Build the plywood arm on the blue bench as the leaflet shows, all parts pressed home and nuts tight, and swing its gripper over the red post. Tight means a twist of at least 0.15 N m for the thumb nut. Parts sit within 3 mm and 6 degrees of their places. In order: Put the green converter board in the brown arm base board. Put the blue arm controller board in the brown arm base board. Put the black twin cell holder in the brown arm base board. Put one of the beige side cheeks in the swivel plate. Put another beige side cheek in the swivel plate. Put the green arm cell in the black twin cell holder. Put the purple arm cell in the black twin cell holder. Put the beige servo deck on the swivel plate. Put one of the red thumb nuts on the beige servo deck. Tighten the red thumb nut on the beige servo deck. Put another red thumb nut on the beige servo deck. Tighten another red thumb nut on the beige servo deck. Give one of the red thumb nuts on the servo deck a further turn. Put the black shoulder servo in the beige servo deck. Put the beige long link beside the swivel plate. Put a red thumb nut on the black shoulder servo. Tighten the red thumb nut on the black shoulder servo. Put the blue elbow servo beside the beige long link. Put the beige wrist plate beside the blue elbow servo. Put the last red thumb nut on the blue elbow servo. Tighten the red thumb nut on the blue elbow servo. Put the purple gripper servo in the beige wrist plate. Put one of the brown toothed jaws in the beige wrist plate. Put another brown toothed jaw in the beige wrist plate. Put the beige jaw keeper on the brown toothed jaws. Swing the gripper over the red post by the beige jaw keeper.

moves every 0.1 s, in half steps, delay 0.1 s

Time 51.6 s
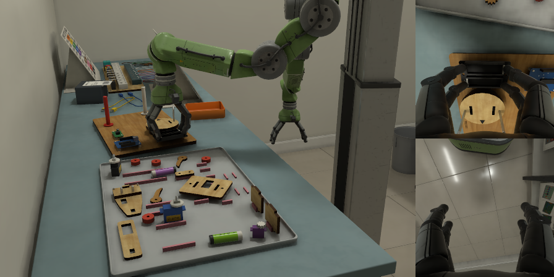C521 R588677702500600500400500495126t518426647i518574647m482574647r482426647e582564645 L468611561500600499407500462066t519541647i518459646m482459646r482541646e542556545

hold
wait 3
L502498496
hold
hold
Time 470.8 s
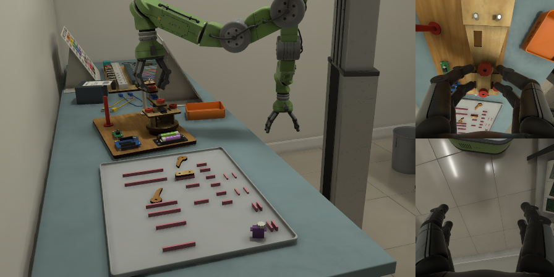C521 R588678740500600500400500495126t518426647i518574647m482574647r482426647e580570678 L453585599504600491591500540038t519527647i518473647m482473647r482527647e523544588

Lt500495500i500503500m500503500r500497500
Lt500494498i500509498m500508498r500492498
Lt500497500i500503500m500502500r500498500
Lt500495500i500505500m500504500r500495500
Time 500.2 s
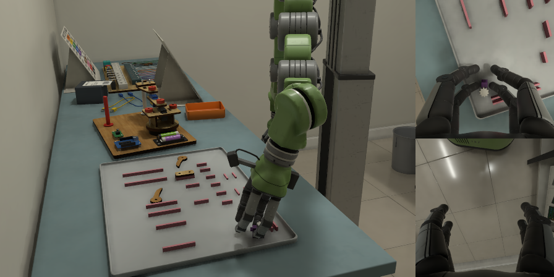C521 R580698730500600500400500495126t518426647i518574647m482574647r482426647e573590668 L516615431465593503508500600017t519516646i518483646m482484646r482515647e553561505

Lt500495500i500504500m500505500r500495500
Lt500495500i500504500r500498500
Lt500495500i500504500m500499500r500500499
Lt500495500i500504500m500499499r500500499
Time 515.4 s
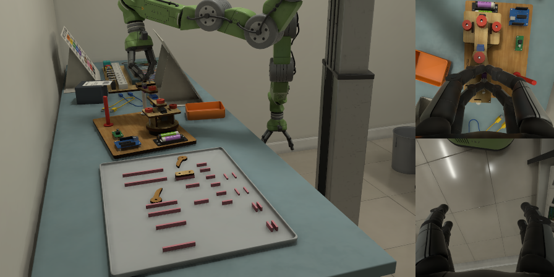C521 R579698730500600500400500495126t518426647i518574647m482574647r482426647e573590668 L444578611511596473409499459000t519507646i518494647m482494647r482506647e506528595

L505482494528500510500t500497499
L502482495528500510500e521520468
L502484496525500509500e521514472
L502488496518500508500i500504498e516510479
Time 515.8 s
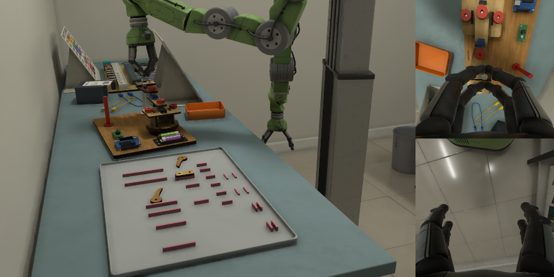C521 R580698730500600500400500495126t518426647i518574647m482574647r482426647e573590668 L445575610503600492409499459000t519507647i518494647m482494647r482506647e511534588

L502492496513500506500t500497498r500496497e511508485
Lm500504498
L503498499
hold
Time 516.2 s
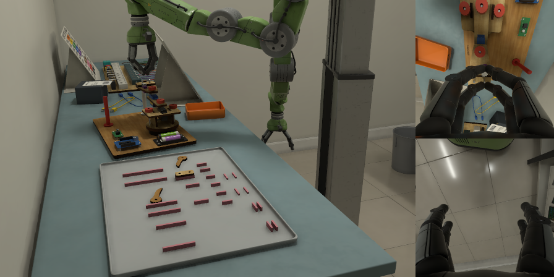C521 R580698730500600500400500495126t518426647i518574647m482574647r482426647e573590668 L445573610499600500409499459000t519507646i518494647m482494646r482507646e514535585

Lm500504498
Lt500498499
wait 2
Lt500501500i500500499m500499500r500499500
Lt500518505i500482505m500482505r500516505
Lt500542507i500461507m500455507r500536507
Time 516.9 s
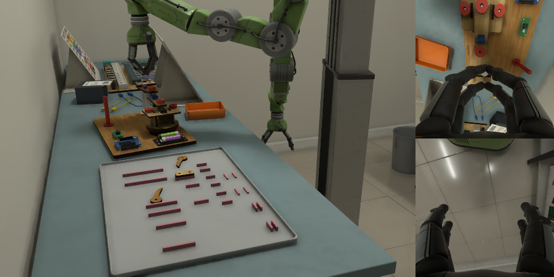C521 R580698730500600500400500495126t518426647i518574647m482574647r482426647e573590668 L445573610500600500409500459000t519508646i518494646m482493646r482507646e514535585

Lt500558502i500441503m500447504r500559503
Li500448497m500448496r500548499
Lt500529493i500464493m500466492r500538493
Lt500513495m500482494
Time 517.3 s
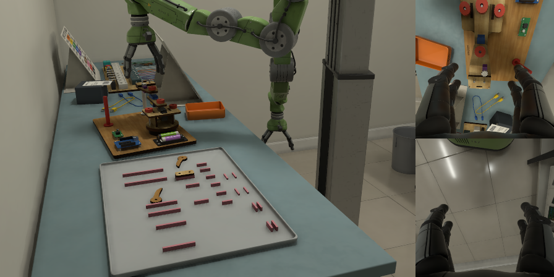C521 R580698730500600500400500495126t518426647i518574647m482574647r482426647e573590668 L445573610500600500409500459113t519566650i518436651m482436651r482562651e514535585

Lr500510496
hold
hold
Re500502500 L492498468500504500500t500489500i500505500m500506500r500494500e498490486
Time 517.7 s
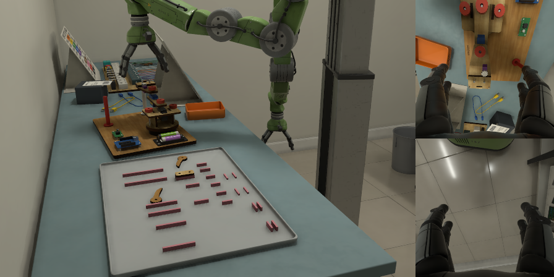C521 R580698730500600500400500495126t518426647i518574647m482574647r482426647e573590668 L445573610500600500409500459126t519575646i518426647m482425647r482575647e514535585

L480498436500508500500t500486500i500511500m500512500r500488500e493486473
L467500413502510501500t500488500i500512500m500512500r500488500e483488464
L459500405500512500500t500492500i500510499m500511499r500490499e475488463
Re499500502 L467500398500514500500t500494500i500510499m500511499r500489499e481488459
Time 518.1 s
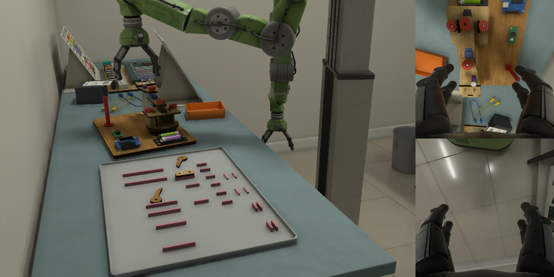C521 R580698730500600500400500495126t518426647i518574647m482574647r482426647e573590668 L439573597500600500406500465108t519561647i518437647m482437647r482563647e512533581

L479500394500514500500t500495500i500510500m500511500r500489500
L492500391499512502500t500495500i500511500m500512500r500488500
L496498391499512502500t500494500i500512500m500513497r500487498
L501500391499512502500t500493500i500511496m500512494r500488494
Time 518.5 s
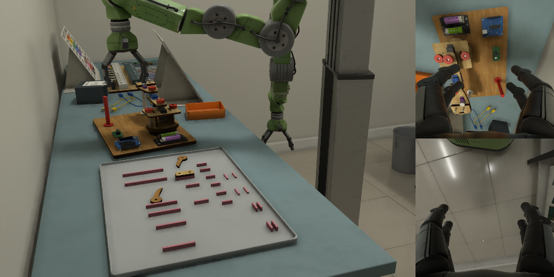C521 R579698730500600500400500495126t518426647i518574647m482574647r482426647e573590669 L435574575500600501403500474089t519555647i518449647m482451647r482550647e509531571

L505500391500510500500t500492500i500512491m500513488r500487489
L509500392498510499500t500492499i500513485m500512487r500487486
L513500392497512501500t500492495i500511487m500511490r500489489
L520500393499512502500t500491491i500510492m500510495r500490494
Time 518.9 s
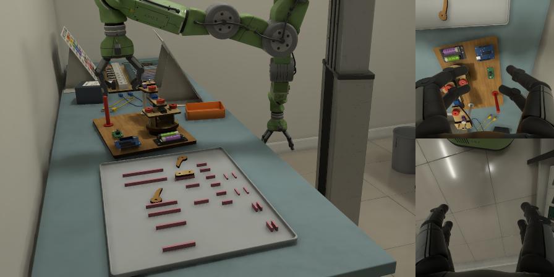C521 R580698730500600500400500495126t518426647i518574647m482574647r482426647e573590669 L436574552500600500402500482063t519545646i518466636m482468634r482532634e510530561

L525500395500510500500t500491488i500510497m500509498r500491498
L530500395498510499500t500488489i500506500m500506500r500495500e506506457
L531500396498512499500t500490492i500505500m500505500r500495500e508512458
L537500398500512500500t500491496i500505500m500504500r500496500
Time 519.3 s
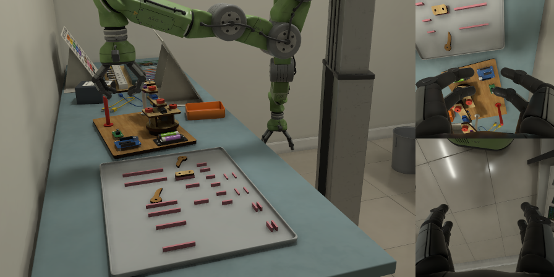C521 R580698730500600500400500495126t518426647i518574647m482574647r482426647e573590668 L441574529500600500400500491040t519531633i518476631m482477631r482523630e512530552

L540498400499512502500t500492499
L546500402497512501500t500494500
Re500498500 L551500405498512499500t500496500e518506460
L555500406498512499500t500501500m500501500
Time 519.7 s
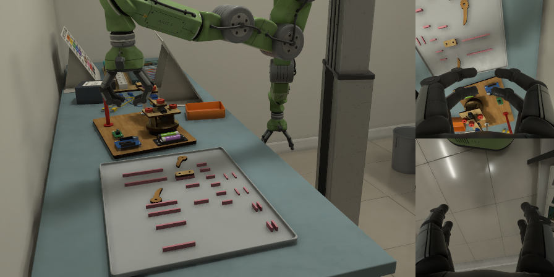C521 R580698730500600500400500495126t518426647i518574647m482574647r482426647e573591668 L450575508499600500400499500026t519522631i518480631m482480631r482520630e516530543

L559500408500514500500t500499499i500504499m500504499r500496499
L562502411500518500500t500498500i500501500m500499500r500500501
Re500498500 L560508415498518499500t500497499i500502499m500502499r500498499e523510464
L544536426498512499500t500498500i500498500m500498500r500502500
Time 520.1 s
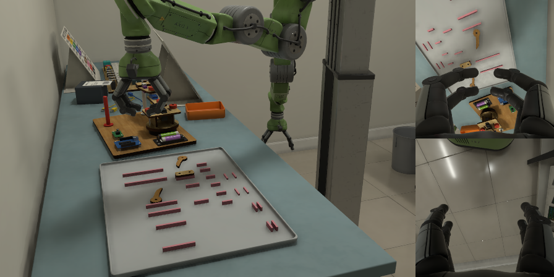C521 R580698730500600500400500495126t518426647i518574647m482574647r482426647e573590668 L462575489499600501401499511023t519521630i518482630m482482630r482518630e521530535

L527566440r500501500
L511590466
L503602488
L502608501
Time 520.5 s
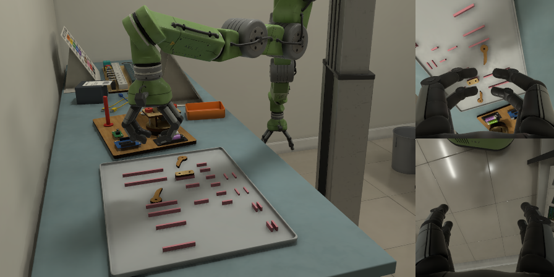C521 R580698730500600500400500495126t518426647i518574647m482574647r482426647e573590668 L467590478500600501401500515023t519520630i518480630m482481630r482519630e523538529

L502604505
L500584504
L500560504
L500532504
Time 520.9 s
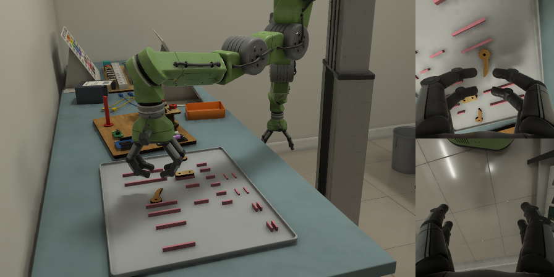C521 R580698730500600500400500495126t518426647i518574647m482574647r482426647e573590668 L467610478500600501401500515023t519520630i518480630m482480630r482519630e523549529

hold
hold
hold
hold
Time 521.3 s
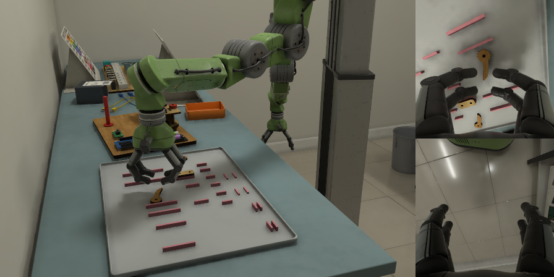C521 R580698730500600500400500495126t518426647i518574647m482574647r482426647e573590668 L467613478500600500401500515023t519520630i518480630m482480630r482519630e524551530

hold
hold
hold
L501496503
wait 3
L502510501500502500500
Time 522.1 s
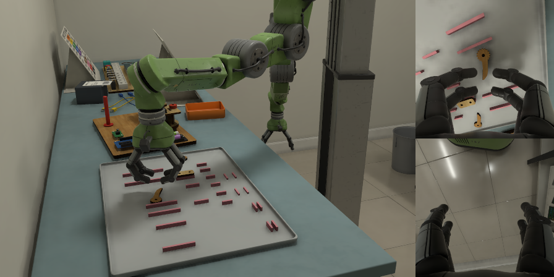C521 R580698730500600500400500495126t518426647i518574647m482574647r482426647e573590668 L466613478500600500401500515023t519520630i518480630m482480630r482519630e524551530

L502522501500504500500
L503528503
L504528502
L502526501
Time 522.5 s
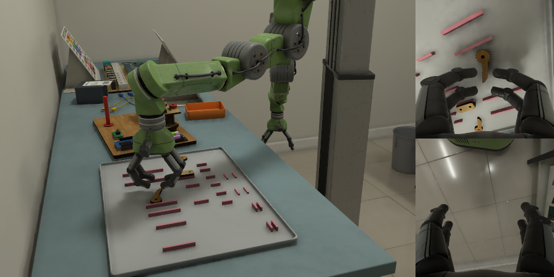C521 R580698730500600500400500495126t518426647i518574647m482574647r482426647e573590668 L466617478500600500401500517023t519520630i518480630m482480630r482519630e524553530

L502520501
L502516501
L502514501
hold
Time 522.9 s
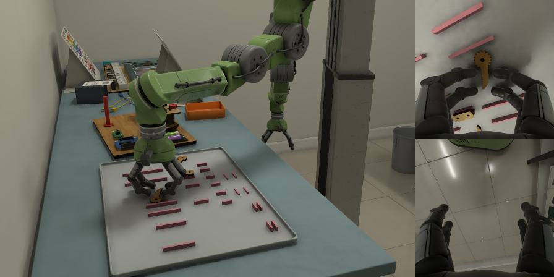C521 R579698730500600500400500495126t518426647i518574647m482574647r482426647e573590668 L466622478500600500401500517023t519520630i518480630m482480630r482519630e524554530

hold
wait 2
L504500502t500497500i500502500m500502500r500498500
Lt500495500i500504500m500505500r500495500
hold
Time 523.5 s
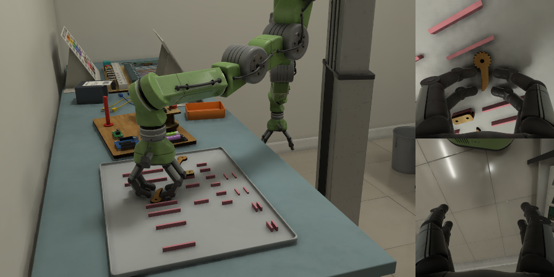C521 R580698730500600500400500495126t518426647i518574647m482574647r482426647e573590668 L466622478500600500401500517023t519519630i518480630m482481630r482519630e524555530

Li500504500m500504500r500495500
Lt500498500i500504500m500505500r500495500
Lt500498500i500504500
Lt500497500i500504500m500504500r500495500
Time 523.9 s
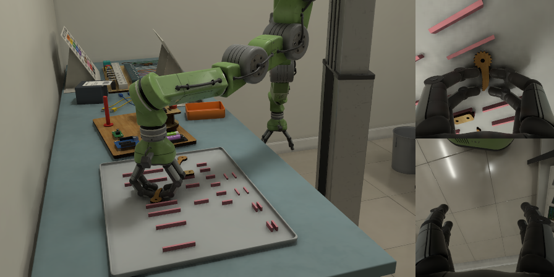C521 R580698730500600500400500495126t518426647i518574647m482574647r482426647e573590668 L467622479500600500401500517014t519514630i518485630m482486630r482514630e524555530

Lt500497500i500504500m500504500r500495500
Lt500496500i500504500m500504500
Lt500502500i500499500m500505500r500495500
Lt500500499i500502499m500501499r500498499
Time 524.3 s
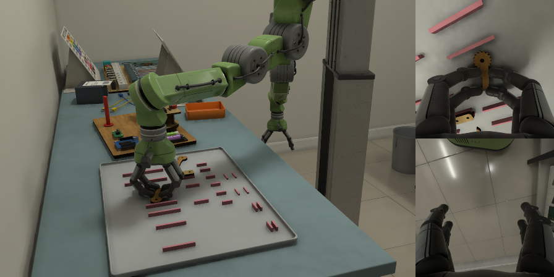C521 R580698730500600500400500495126t518426647i518574647m482574647r482426647e573590668 L467622479500600500401500517008t519512631i518488630m482490631r482509631e524555530

Lt500498498i500505497m500504497r500495497
hold
hold
R502500501
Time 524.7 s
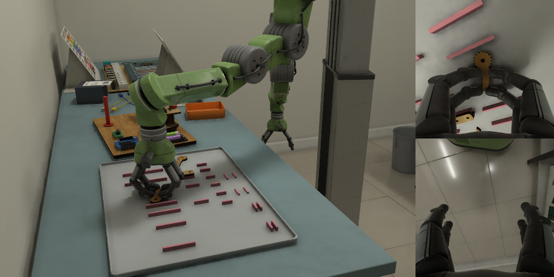C521 R580698730500600500400500495126t518426647i518574647m482574647r482426647e573590668 L467622479500600500401500517008t519512630i518488630m482490630r482509630e524555530

hold
hold
L502496501
L502490501
L502484501
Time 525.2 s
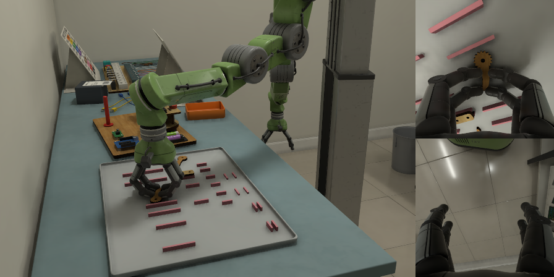C521 R580698730500600500400500495126t518426647i518574647m482574647r482426647e573590668 L467622479500600500401500517008t519512630i518489630m482490630r482509630e524555530

L500474500
L503446499
L503424499
L502444501
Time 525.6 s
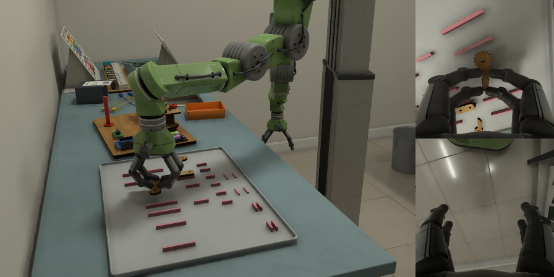C521 R580698730500600500400500495126t518426647i518574647m482574647r482426647e573590668 L467614478500600500401500517008t519512630i518489630m482490630r482509630e524553530

L501478503
hold
hold
hold
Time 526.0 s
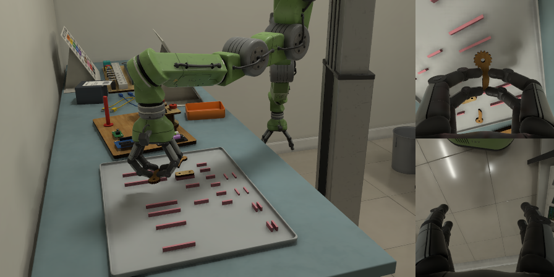C521 R580698730500600500400500495126t518426647i518574647m482574647r482426647e573590668 L467609479500600500401500517008t519512630i518489630m482490630r482509630e524550530

hold
L503464499
L503428499
L502396501
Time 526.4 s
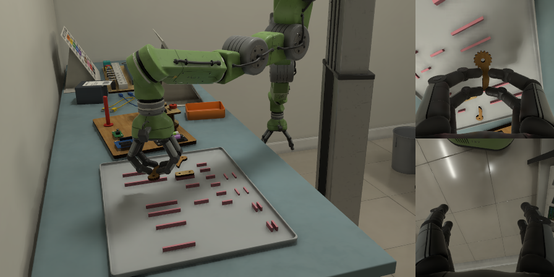C521 R580698730500600500400500495126t518426647i518574647m482574647r482426647e573590668 L466605478500600500401500517008t519512630i518489630m482490630r482509630e524549530

L502382505
L495378522
L483392547
L460430574501492498500
